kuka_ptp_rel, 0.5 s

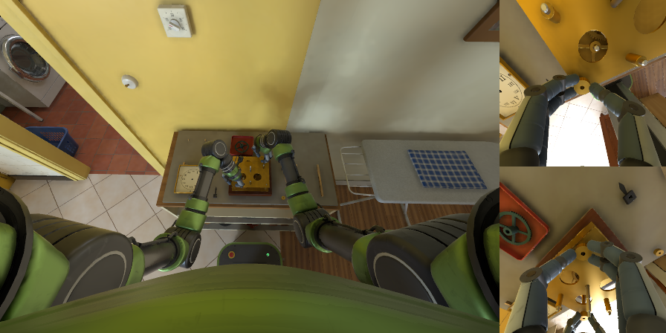R joints -14 12 83 25 -63 139, 574 -59 118, 0 0 -100, -64 -77 0, 16, tips 0 -18 144, 12 15 146, -12 14 146. L joints -12 3 94 39 -110 77, 436 75 118, 0 0 -100, -57 -82 0, 16, tips 0 18 145, 12 -14 146, -12 -16 147. Torso joints 817. Base. Head 0 63. Camera 98 0 953, 45 0 -89, 0 -100 0

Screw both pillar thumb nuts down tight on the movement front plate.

R: PTP_REL {A1 2.82, A2 5.86, A3 -8.06, A4 13.30, A5 -19.33, A6 -35.14}
R: GRIP(24.1)
R: SET_thumb({thumb_x 0.0, thumb_y -9.9, thumb_z 2.1})
R: SET_index({index_x 0.0, index_y 10.0, index_z 2.7})
R: SET_middle({middle_x 0.0, middle_y 9.7, middle_z 2.1})
L: PTP_REL {A1 0.32, A2 -6.20, A3 6.90, A4 -0.88, A5 21.61, A6 27.82}
L: GRIP(24.6)
L: SET_thumb({thumb_x 0.0, thumb_y 11.6, thumb_z 3.0})
L: SET_index({index_x 0.0, index_y -10.0, index_z 2.3})
L: SET_middle({middle_x 0.0, middle_y -11.1, middle_z 2.3})
